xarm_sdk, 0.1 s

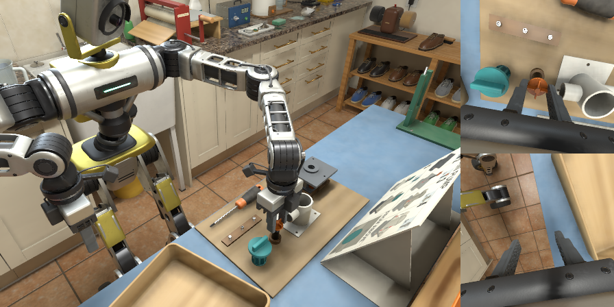R 352 -240 960, 0 0 -100, 100 -1 0, 59. L 559 136 874, 0 0 -100, 0 100 0, 33. Base. Camera 881 -318 1494, -59 55 -60, 69 73 -1
right.set_servo_cartesian([352.0, -240.0, 960.1, -180.0, -0.3, 89.5])
right.set_gripper_position(460)
left.set_servo_cartesian([559.5, 136.3, 874.5, 179.9, 0.1, -179.8])
left.set_gripper_position(257)
base.move(0.0, 0.0, 0.0)

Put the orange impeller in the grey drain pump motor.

right.set_servo_cartesian([352.0, -239.8, 960.4, -180.0, -0.3, 89.5])
left.set_servo_cartesian([559.5, 136.3, 891.6, 179.9, 0.1, -179.9])
left.set_gripper_position(180)
